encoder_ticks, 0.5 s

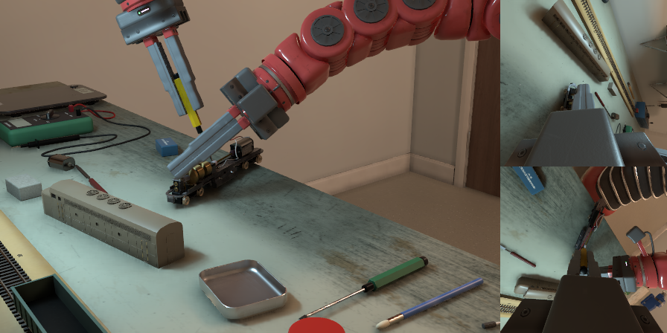R joints -12 28 22 -2 16 -32 104, 595 -260 954, -18 35 -92, -65 66 38, 10. L joints -28 9 -10 15 -48 -13 110, 654 -185 899, 79 -22 -57, 43 -45 78, 0. Torso joints 829. Camera 991 447 1140, -54 -78 -32, -82 58 -3
1908,2364,2293,2021,2233,1685,3233,10,1732,2149,1934,2215,1497,1905,3297,0,829

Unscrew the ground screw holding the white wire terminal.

1900,2365,2296,2015,2231,1691,3230,1,1733,2149,1934,2214,1499,1905,3297,0,829
